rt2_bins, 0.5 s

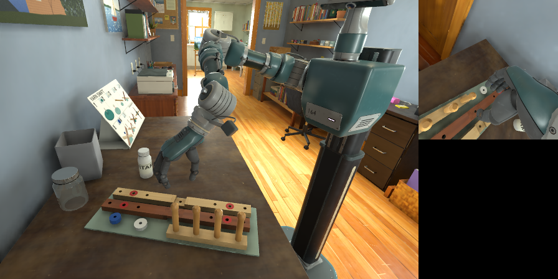R 600 34 980, -1 -1 -100, 100 0 -1, 52, tips 15 14 125, 21 80 125, 4 80 125, -12 81 122, -27 83 109. Base. Camera 712 452 1318, -37 -81 -46, -91 40 3

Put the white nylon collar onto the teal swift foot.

0 193 93 67 126 128 127 119 128 128 128 128 128 128 128 128 128 128 128 128 128 128 128 128 128 128
